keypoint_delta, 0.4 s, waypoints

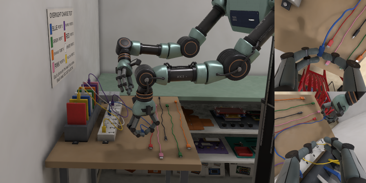R -43 355 1277, 9 69 -72, -47 -61 -64, 19, tips 0 -19 145, 12 17 147, -12 18 147. L 29 472 1063, 0 100 9, 91 -4 42, 6, tips 0 13 129, 12 -12 131, -12 -9 129. Base. Camera 1398, 0 27 96, 100 -1 0

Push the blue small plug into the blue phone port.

R482505462502502504497497498t500500500i500500500m500501500 L476467540481460605493467608t500492495i500510495m500503498 B500500500
